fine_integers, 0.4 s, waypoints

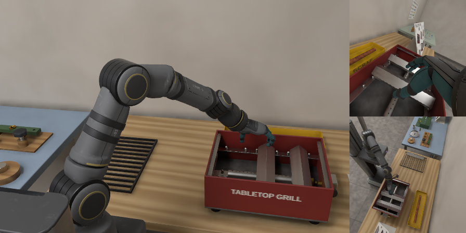R 493 -360 1011, 43 -1 -90, 1 -100 1, 67, tips 13 -1 105, 20 79 106, 5 79 105. Base. Camera -502 -368 1621, 85 22 -47, 23 -97 -4
49290,-36048,101132,30551,140,6947,6683,1284,-62,10469,2031,7885,10550,547,7877,10540,0,0,0

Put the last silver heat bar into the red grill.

51871,-20985,100334,30641,113,6565,6727,1290,-95,10472,2028,7923,10547,545,7921,10538,3,0,-1
